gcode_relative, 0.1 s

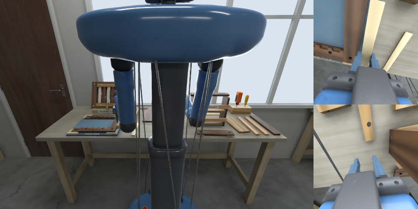R 445 -148 81, 0 0 -100, 0 -100 0, 40. L 373 350 80, 1 4 -100, 3 -100 -4, 27. Base. Camera -650 44 648, 92 0 -38, 0 -100 0

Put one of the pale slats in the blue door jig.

T2 G91 G1 X7.7 Y24.8 Z-0.5 A2.0 B-0.1 C-0.2 S0.0
